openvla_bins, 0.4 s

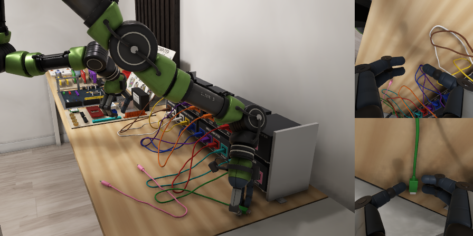R 165 241 839, 7 94 33, 42 -32 85, 28, tips 0 -23 128, 12 22 130, -12 22 131. L -214 -11 1174, 3 94 34, 58 -29 76, 32, tips 0 25 130, 12 -24 131, -12 -24 131. Base. Camera 1305, 0 -93 -36

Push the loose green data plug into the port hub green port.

128 128 129 128 128 128 49 128 131 128 128 126 128 128 124 128 128 128 128 128 128 128 65 128 128 128 128 128 128 128 128 128 128 128 128
